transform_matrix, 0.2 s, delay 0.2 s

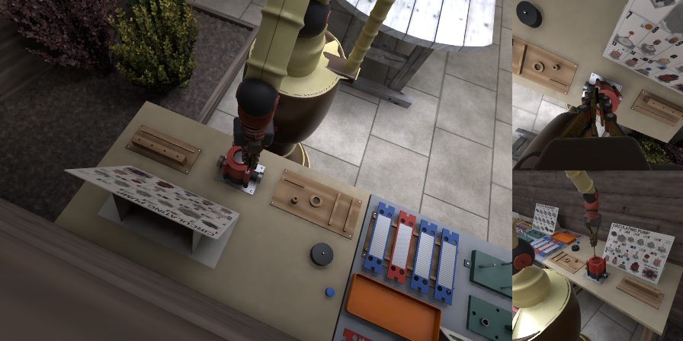R 468 17 1021, -1 0 -100, 45 -89 0, 4. Base. Camera 827 124 1756, -41 -9 -91, -39 92 8
matrix: 0.891 0.454 -0.005 0.468 0.454 -0.891 0.003 0.017 -0.003 -0.005 -1.000 1.021; gripper: 0.004
base: 0.000 0.000 0.000

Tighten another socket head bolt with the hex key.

matrix: 0.873 -0.488 -0.005 0.468 -0.488 -0.873 0.007 0.011 -0.008 -0.004 -1.000 1.020; gripper: 0.000
